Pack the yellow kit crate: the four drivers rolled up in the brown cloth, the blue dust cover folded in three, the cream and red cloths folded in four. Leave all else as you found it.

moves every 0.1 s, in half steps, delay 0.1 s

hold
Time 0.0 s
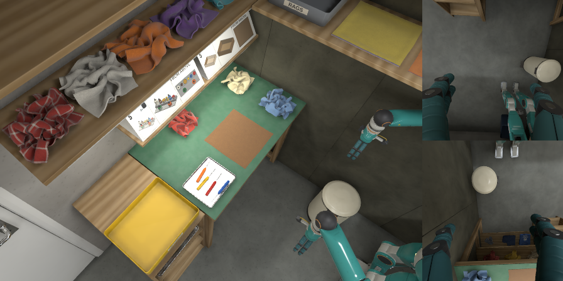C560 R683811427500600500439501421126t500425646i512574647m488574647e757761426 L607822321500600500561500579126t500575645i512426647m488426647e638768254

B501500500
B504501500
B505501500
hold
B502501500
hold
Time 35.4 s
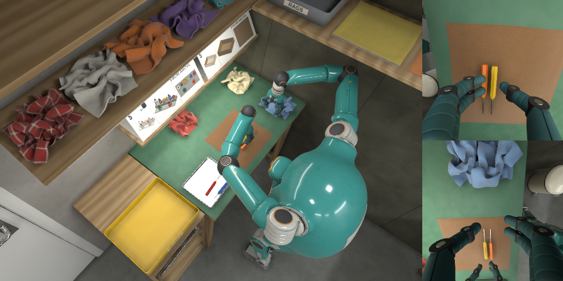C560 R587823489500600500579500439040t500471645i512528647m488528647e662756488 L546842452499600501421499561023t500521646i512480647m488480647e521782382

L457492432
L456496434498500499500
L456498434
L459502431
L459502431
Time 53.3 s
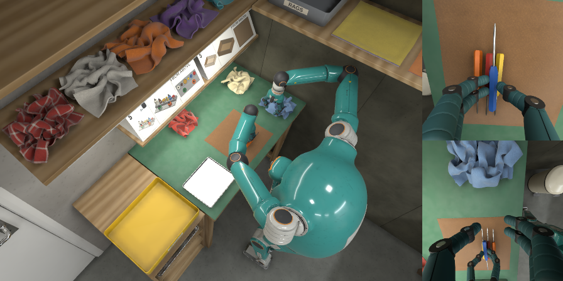C560 R587823489500600500579500439040t500471645i512528647m488528647e661756488 L552849460500600500421500561010t500515645i512487646m488487646e533784388

L500506500
L501506498499500502500
L501506498
hold
hold
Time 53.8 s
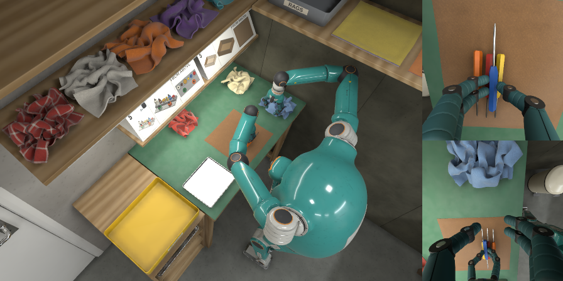C560 R587823489500600500579500439040t500471645i512528647m488528647e661756488 L553851460499600500421500561010t500515645i512487646m488487646e534784388

hold
Lt500494498i500504499m500504499
Lt500499500i500501500m500501500
Lt500502500i500499500m500499500
Lt500503500i500497500m500497500
Lt500504499i500496499m500496499
Lt500504500i500495500m500495500
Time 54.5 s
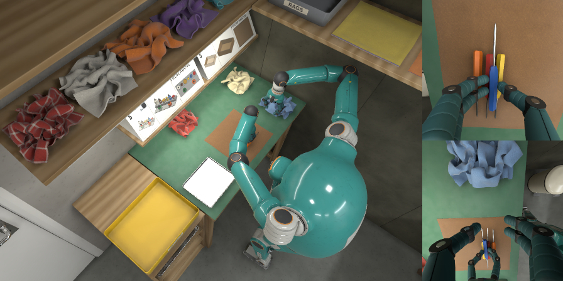C560 R587823489500600500579500439040t500471645i512528647m488528647e661756488 L553851460499600500421500561014t500517646i512485647m488486647e534784388

Lt500503500i500496500
Lm500497500
hold
hold
hold
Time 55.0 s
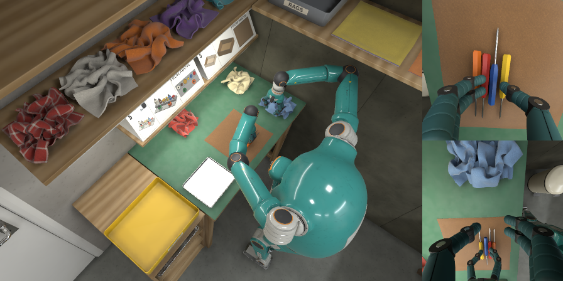C560 R587823489500600500579500439040t500471645i512528647m488528647e661756488 L552851460499600500421500561023t500521646i512480647m488481647e534784388

hold
hold
R501506496 L498484499
R503516490 L499468494
R500532473 L500462480
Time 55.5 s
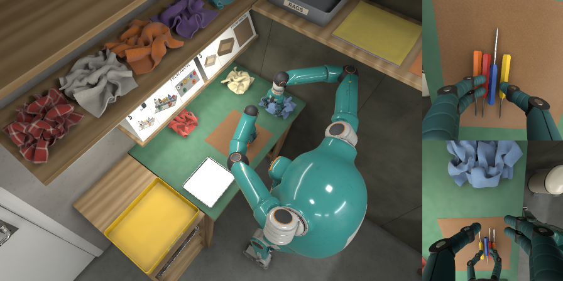C560 R588823489500600500579500439040t500471645i512528647m488528647e662756488 L552849460499600500421500561023t500521646i512480647m488480646e533784388

R497546456 L501468461
R491546447 L500478441
R486540443 L503488428e444522455
R483538441 L505496425
R484542444t500504500i500495500m500495500 L510500428
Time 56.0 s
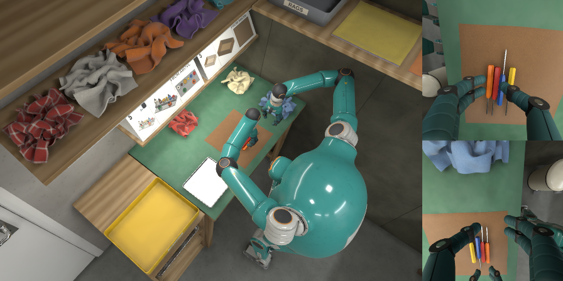C560 R586834478500600500579500439040t500471645i512528647m488528647e658762489 L553842447499600500421499561023t500521646i512480647m488480646e521784380

R486552448t500505500 L514512439
R488556455i500495500m500495500 L514526453
R492548470t500505500i500495500m500495500 L511534471498500499500
R496534482t500503499i500497499m500497499 L508534486
R500518493t500513496i500489497m500489497 L505522494
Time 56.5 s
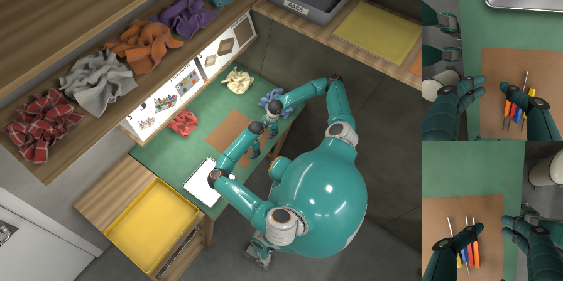C560 R582847465500600500579500439029t500476645i512522647m488522647e651773490 L556847433500600500421500561023t500521646i512480647m488480646e514791372

R500506500t500504499i500497499m500497499
Rt500511497i500491498m500491498
R500500500t500495503i500503502m500503502
Rt500495502
R500506500 L500506500
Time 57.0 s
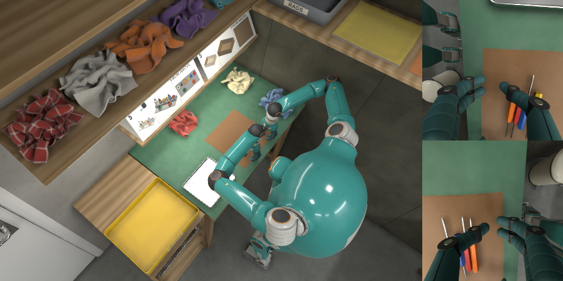C560 R582849464500600500579500439011t500486643i512514645m488514645e650775490 L556849432500600500421500561023t500521646i512480647m488480646e514792371

R497512500 L500512500
R496516502 L500516500
R498516503i500501500m500501500 L502516501
R499516502 L502516501
R497514500500502497500 L500514500
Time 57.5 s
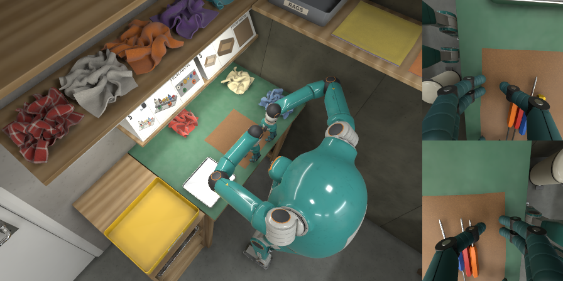C560 R582852464500600500579500439022t500480645i512519647m488519647e650776490 L556852432500600500421500561023t500521646i512480647m488480646e514794371

R498510499 L500508500
R500502500500500500500
hold
hold
R500502500 L500502500
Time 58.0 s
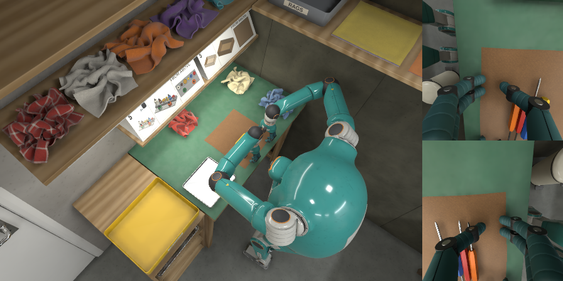C560 R582854464501600500579499439023t500480645i512519647m488519647e649778490 L557854432500600500421500561023t500521646i512480647m488480646e515794371

R500504500 L500504500
L500506500
L499506502
L499506502
R499506502i500501500m500501500
hold
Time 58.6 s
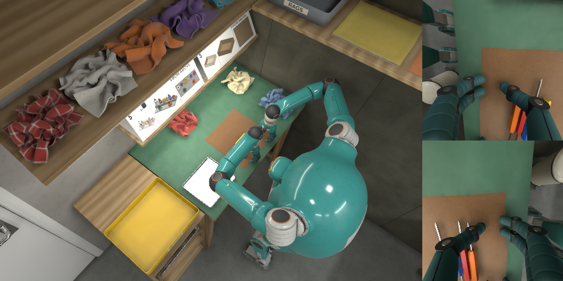C560 R582854464501600500579499439023t500479645i512519646m488519647e649778489 L557855432500600500421500561023t500521646i512480646m488480646e515795371

R500504500
Lm500500501
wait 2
R499504502t500503499i500498499m500498499 L497504500t500496499i500502500m500502500
R496504502t500511496i500492497m500492497 L496504502t500488496i500508498m500508498
R495504504t500518492i500486495m500486495 L494504505t500481492i500514495m500514495
R494502505t500519492i500485495m500485495 L491504506t500480491i500517494m500517494
R494500505i500489497m500489497 L494502505t500486494i500513495m500514495
R495500504t500507498i500492498m500492498 L495500504i500508498
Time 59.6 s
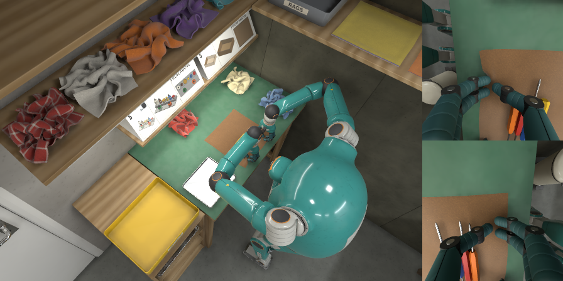C560 R581855465501600500579499439000t500495639i512509642m488509642e648778490 L556856433500600500421500561000t500504639i512491643m488491643e515795371

R501500498t500491508i500505505m500505505 L501500498t500494499i500507499m500506499
Ri500504505m500504505 Lt500494498m500507498
Rt500494506i500503504m500503504 Lt500493498i500507498
Rt500501502i500498502m500498502 Lt500492497i500508497m500509497
Rt500503501i500497501m500496501 Li500508497
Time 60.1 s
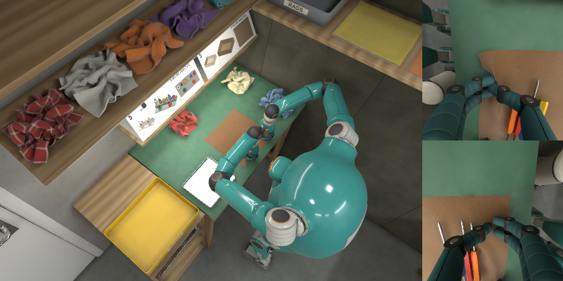C560 R580854465500600500579500439000t500491645i512508646m488508646e648778490 L555855433500600500421500561000t500501640i512495643m488495643e515795371

Rt500496500i500503500m500503500 Lt500491496i500509497m500509497
R502500501t500495500i500504500m500504500 Li500509496m500510496
R503498500498500499500t500494500i500505500m500505500 Lt500490495i500510496
R501496498t500493500i500505500m500506500 Lm500510496
R501496498498498499500i500505500m500505500
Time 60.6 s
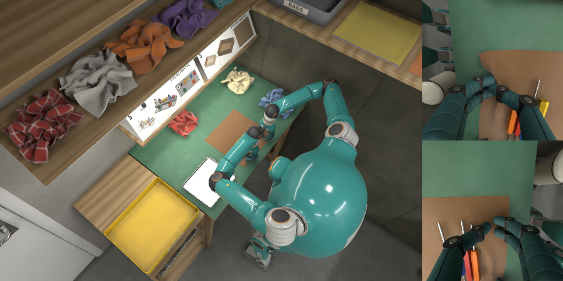C560 R581854465501600499579499439005t500488645i512510647m488510647e648778490 L556855433500600500421500561000t500500641i512496644m488496644e515795371

Rt500496500i500505500m500505500 Lt500490494i500510495m500511495
R502498501500500497500t500496500i500505500m500505500 Lt500489494
Ri500504500m500504500 Li500511495
Ri500503500m500503500
R500502500
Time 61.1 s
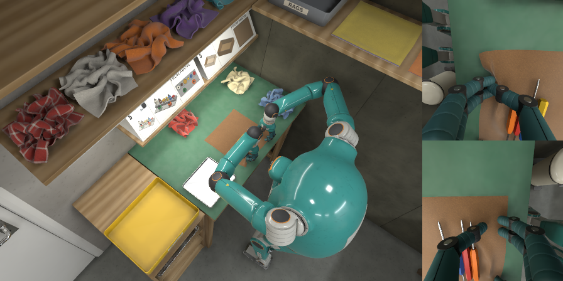C560 R581853465502600499579497439018t500482645i512517647m488517647e648777490 L555855433500600500421500561000t500500641i512496644m488496644e515795371

Rt500499500 Lm500511495
Rt500497500i500503500m500503500 L500500500
R500502500i500503500
R500506500
R500508500
R500508500t500499500
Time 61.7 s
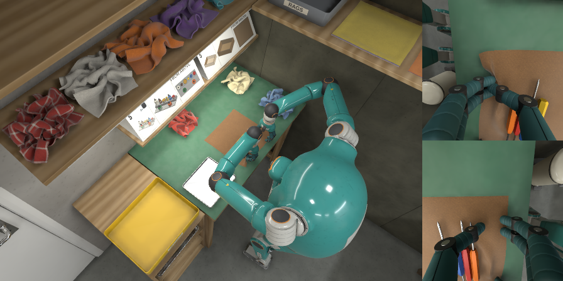C560 R581854465502600499579497439026t500478645i512521647m488521647e648778490 L556855433500600500421500561000t500500641i512497644m488496644e515795371

R501508498
R501508498
hold
hold
Rt500498501m500501500
hold
R500506500i500501500
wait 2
Rt500500501i500499500m500499500
Rt500507498i500494498m500494498
Rt500514495i500488496m500489496
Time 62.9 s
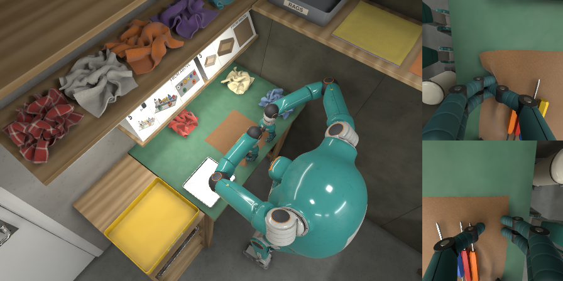C560 R581854465502600499579498439026t500479645i512522646m488522646e648778490 L556855433500600500421500561000t500500641i512497644m488496644e515795371

Rt500516494i500487496m500487496
Rt500516494i500488497m500488497
R500502500t500508498i500493499m500493499
R500504500t500501501i500498501m500498501
R500506500t500497503i500501502m500501502
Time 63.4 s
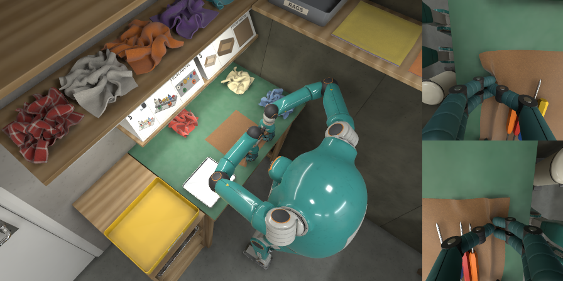C560 R581855465502600499579497439000t500495640i512508643m488508643e648779489 L555855433500600500421500561000t500500641i512497644m488496644e515795371

R503506500t500496503i500502502m500502502
R503508500t500496503i500503502m500502502
Rm500503502
Rt500494503i500505502m500505502
R503506500t500491503i500508502m500508502
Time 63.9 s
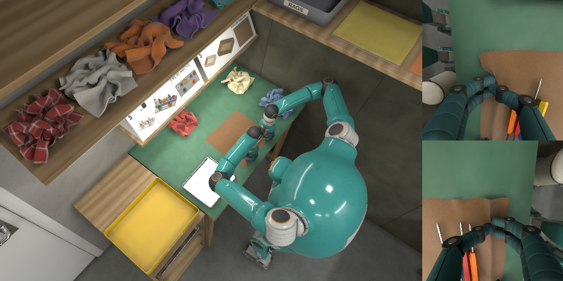C560 R581855465502600499579498439000t500493642i512508644m488508644e648779489 L556855433500600500421500561000t500500641i512497644m488496644e515795371

Rt500489504i500509503m500509503
Rt500489504i500510503m500509503
Rt500488504i500510503m500509503
Rt500487504i500510503m500510503
R500506500t500486504i500510503m500510503
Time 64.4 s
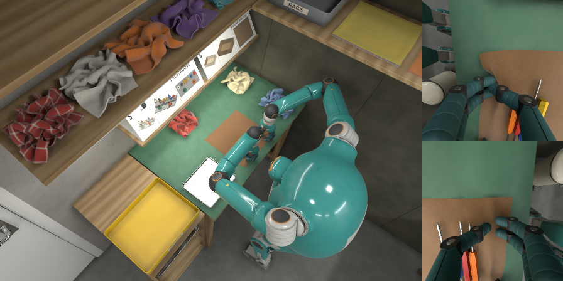C560 R581855465502600499579498439008t500487644i512513645m488512645e648778489 L556855433500600500421500561000t500500641i512497644m488497644e515795371

Rt500489504i500508503
Rt500491503
Rt500501500i500499500m500499500
Rt500507497i500494498m500494498
R502506501t500513495i500490497m500489497
Rt500517492i500486495m500486495
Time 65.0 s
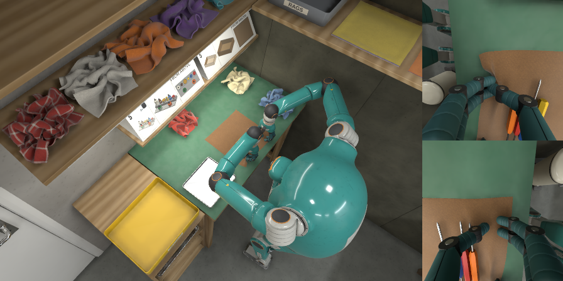C560 R581855465503600499579497439009t500488643i512514645m488514645e648778490 L556855433500600500421500561000t500500641i512497644m488497644e515795371

Rt500513494m500487495
Rt500506498i500493498m500492498
Rt500499502i500499500m500498500
Rt500496504i500501502m500501502
Rt500495504i500502502m500502502
Rt500495503i500503502m500503502
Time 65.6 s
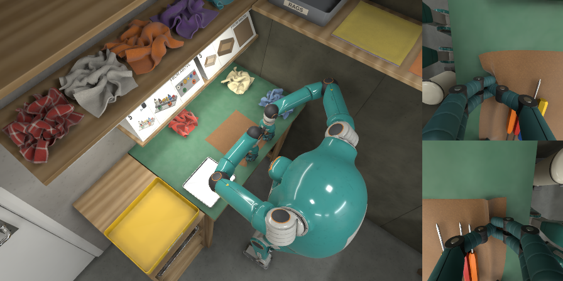C560 R581855465502600499579497439000t500497641i512506644m488505644e648779489 L555855433500600500421500561000t500500641i512497644m488497644e515795371

hold
Rt500501500i500500501m500500501
Rt500508496i500495498m500495498
Rt500515492i500490495m500489495
Ri500489495m500489495
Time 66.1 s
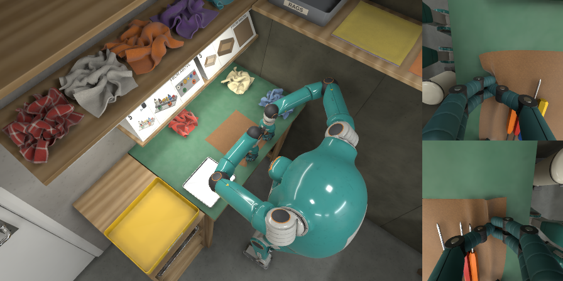C560 R581855465502600499579497439000t500496642i512505644m488505644e648778489 L556855433500600500421500561000t500500641i512497644m488497644e515795371

hold
Rt500510495
Rt500496505i500502504m500501503
hold
Rt500498504i500500503m500500503
Rt500502502i500497501m500497501
Rt500502501i500496500m500496500
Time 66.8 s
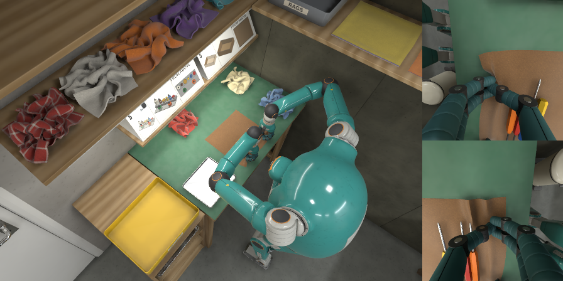C560 R581854465502600499579498439000t500497644i512504646m488504646e648778489 L556855433500600500421500561000t500500641i512497644m488497644e515795371

R500500500t500506497i500494497m500494497
R500502500t500514492i500488494m500487494
Rt500521487i500483491m500482491
hold
hold
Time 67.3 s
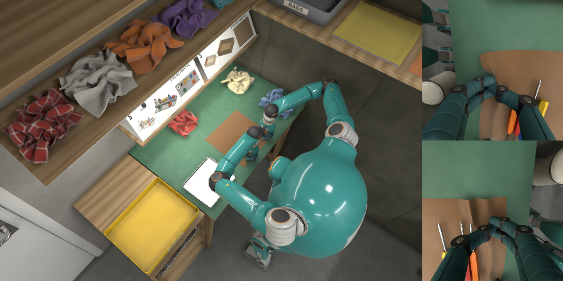C560 R581854465502600499579497439000t500500644i512502646m488503646e648778490 L556855433500600500421500561000t500500641i512497644m488497644e515795371

Rt500518489
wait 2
R500498500 L500494500
R497494500 L500488503
R497490500 L499486504
R498490499502500501500 L499486502
R499488502 L499486502
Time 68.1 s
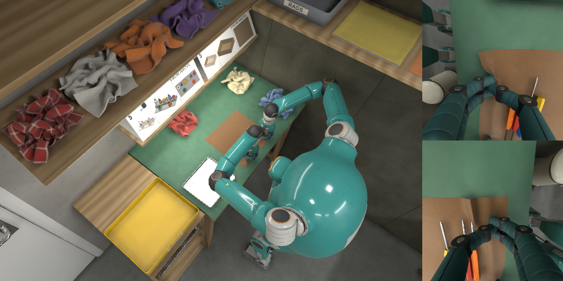C560 R581853465502600499579497439000t500500644i512501646m488502646e648778490 L555853433500600500421500561000t500500641i512497644m488497644e515793371

R496486502500500503500 L498486503
R495486504t500495501i500503500m500502500 L496488505
R495486504502500501500t500494501i500504501m500503500 L495488504
R495486504m500503500 L495488504t500491496i500509496m500509496
R493488503m500501500 L495490504t500497499i500504499m500504499
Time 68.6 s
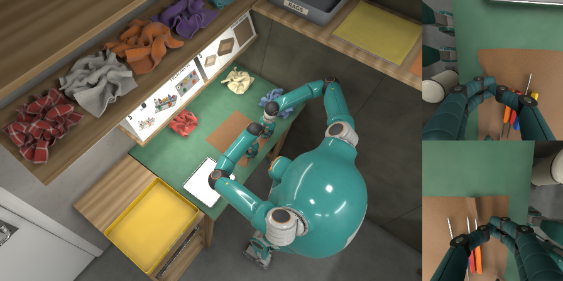C560 R580850466501600500579499439000t500497645i512503646m488503647e648776490 L555850434500600500421500561000t500500641i512497644m488497644e514792372

R496494502t500499500i500500499m500499500 L498494503t500503502i500499501m500499501
Lt500505502i500497501m500498501
hold
Rt500500499m500499499
R500500500i500500501 Lm500499500
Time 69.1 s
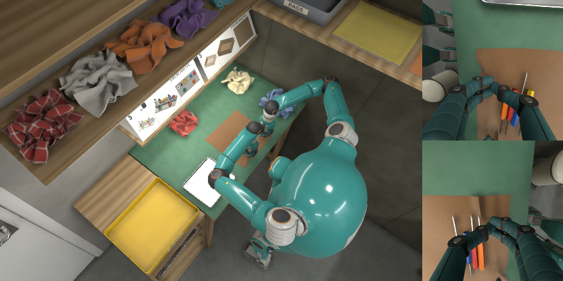C560 R579848466500600500579500439000t500496644i512503645m488503646e648775490 L554848435500600500421500561000t500504643i512494646m488494646e514791372

Lt500508504i500491504m500490504
Lt500528509i500473507m500479506
Ri500501500m500501500 Lt500550508i500447505m500456506
Lt500559500i500442498m500451501
Lt500545495m500451495
Rt500499500 Lt500526493m500469494
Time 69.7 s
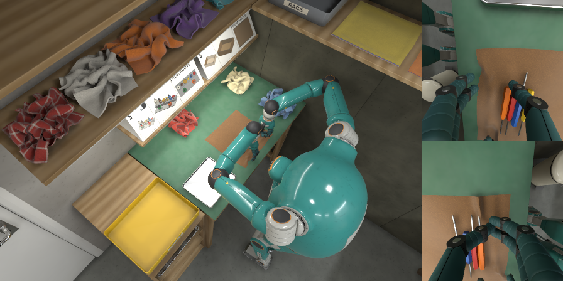C560 R579848466501600500579500439000t500496643i512503646m488503646e648775490 L554848435500600500421500561077t500548653i512449653m488458653e514791372

Lt500512496i500491497m500483495
Li500496498
Rt500499501i500502501 Lt500503499
Rt500489504i500512504m500510504
Rt500472508i500525507m500530507 Lt500500499
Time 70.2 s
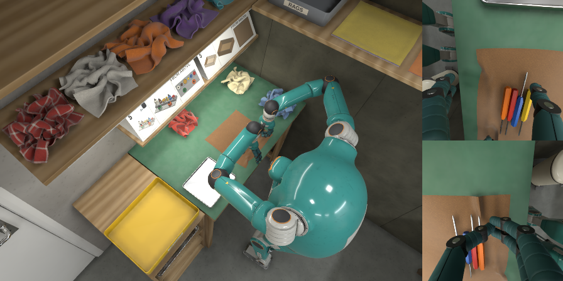C560 R579848466501600500579500439000t500496643i512503646m488504646e648775490 L554848435500600500421500561126t500575646i512427647m488427647e514791372

Rt500447507i500551506m500557505
Rt500440500i500563499m500561499
Rt500454495i500549495m500544495
Rt500474493m500524493
Rt500489496i500510496m500509496
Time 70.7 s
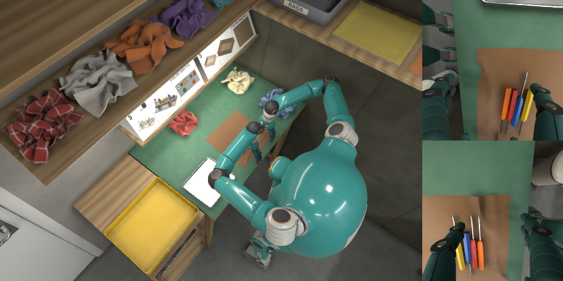C560 R579848466501600500579500439115t500434650i512566651m488566651e648775490 L554848435500600500421500561126t500575645i512426647m488426647e514791372

Ri500504498
Rt500501499i500500499m500500499 Lt500498501i500501500m500501500
R502500501t500507502i500495501m500495501 L498500499t500493503i500504502m500504502
R503500502t500504500i500496499m500497500 L500500497t500496500i500503500m500503500
R505500504t500504500i500496499m500496500 Lt500497501i500502501m500501501
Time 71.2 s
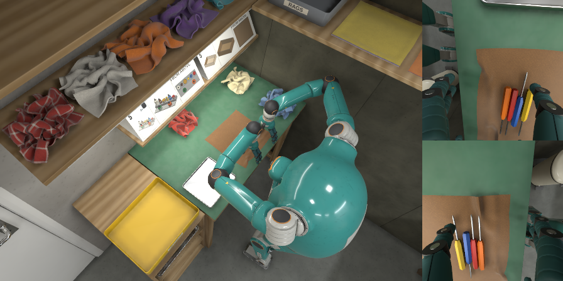C560 R579848466501600500579500439126t500427646i512573648m488572647e648775490 L554848435500600500421500561126t500574646i512427647m488427647e514791372

R502500504m500497499 Lt500493502i500506502m500506502
R502500504499500502500t500503499i500497499m500497499 L498500499t500497499i500503499m500502499
R503502502t500503499i500496499m500497499 Lt500498499i500502499m500506499
R503502502t500503500i500496500m500496500 L500502497498500499500t500500498i500500498m500500498
R502500504t500503500i500495500m500495500 Lt500499499i500502499m500501499
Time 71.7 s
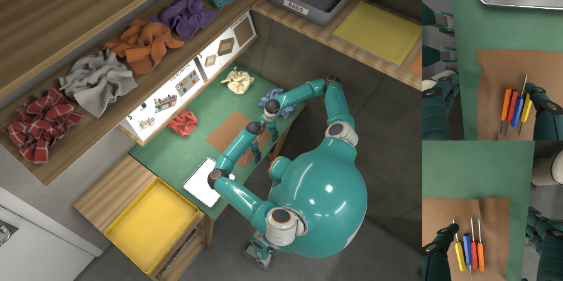C560 R580848467500600500579500439118t500432646i512566647m488567647e649775490 L554848434500600500421500561116t500567647i512434648m488434648e514791372

R502500504t500503500i500496500m500495500 Lt500497499i500504499m500503499
R503500502t500503500i500495500m500495500 L498500499t500497500i500504500
R503500502t500503500i500496500m500496500 Lt500497500i500505500m500504500
R503500502t500503500i500495500m500495500 Lt500497500i500505500m500505500
R502502504498502499500t500503500 L501500498i500505500m500505500
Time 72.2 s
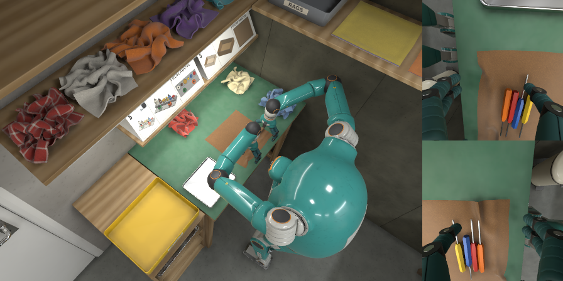C560 R581848468500600500579500439106t500437646i512560647m488560647e650774490 L554848434500600499421501561109t500564646i512437647m488438647e513791371

R502502504t500507500i500495500m500495500 Lt500494500i500505500
Rt500503500i500496500m500496500 Lt500492500i500505500m500505500
R503500502t500507500i500495500m500495500 L498502499500500497500t500494500i500505500m500505500
Rt500502500i500495500m500495500 Lt500493500i500505500m500505500
R502500501t500507500i500495500m500495500 Lt500496500i500505500m500505500
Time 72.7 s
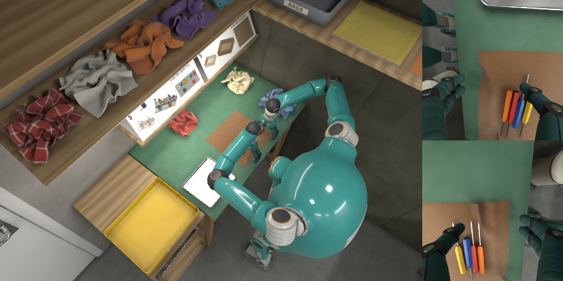C560 R581848469500600499579499438094t500443646i512554647m488554647e651774490 L554848433501600499421502561094t500556646i512445647m488445647e513791371

R502502501t500502500i500495500m500496500 L500500500t500494500i500505500m500505500
Rt500507500i500495500m500495500 Li500505500m500505500
R503502502t500499500i500498500m500498500 L500502497t500499500i500505500m500505500
Rt500507500i500494500m500493500 Lt500496500i500505500m500505500
R502502501t500503500m500495500 Lt500499500i500505500m500505500
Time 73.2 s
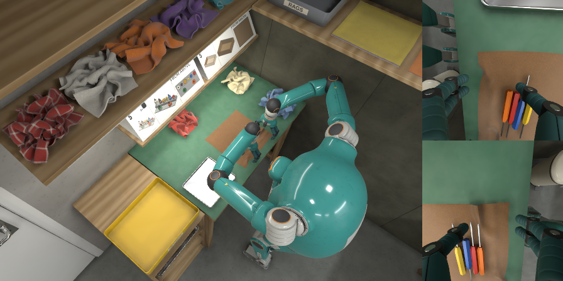C560 R582849469500600499579499438081t500449646i512547646m488547647e651774490 L554849433502600499421502561081t500549646i512452646m488451647e513791371

R502502501t500508500i500495500m500495500 L500502500t500494500i500505500m500505500
R503504502t500499500i500499500m500499500 Lt500498500i500505500m500505500
Rt500505500i500495500m500495500 L501504498t500493500i500505500m500505500
R502504501t500500499i500497500m500497500 L501504498t500492500i500505500m500505500
R502504501498500499500t500510499i500495500m500495500 Lt500494500i500505500m500505500
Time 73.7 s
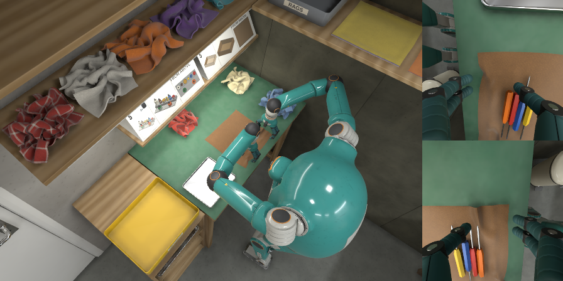C560 R582849470500600499579499438072t500453646i512542647m488542647e652774490 L554849433502600499421502561069t500545646i512459646m488458647e513792370

R502504501t500509500i500495500m500495500 L500504500t500495500i500505500m500505500
R502504501i500495500m500495500 L500504500498500499500t500495500i500505500m500505500
Rt500505500i500495500m500495500 L501504498t500495500i500505500m500505500
R503502500t500505500i500495500m500495500 L501504498t500495500i500505500m500505500
R503504500t500505500i500495500m500495500 L498504499t500495500i500505500m500505500
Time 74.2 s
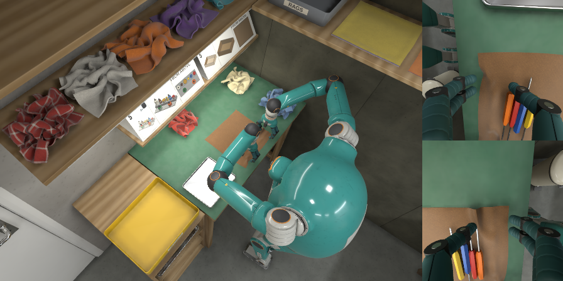C560 R583850470501600498579498438054t500464646i512535647m488535647e652774490 L554850433502600498421503561053t500536646i512465646m488465647e513792370

Rt500505500i500495500m500495500 L498504499t500498500i500501500m500501500
R500502500t500505499m500496499 Lt500492498i500505499m500506499
Rt500502500m500498500 Lt500498500i500502500m500503500
Rt500507499i500495499m500494499 Lt500493498i500506499m500506499
Rt500499500i500499500m500500501 Lt500502501i500500501m500500501
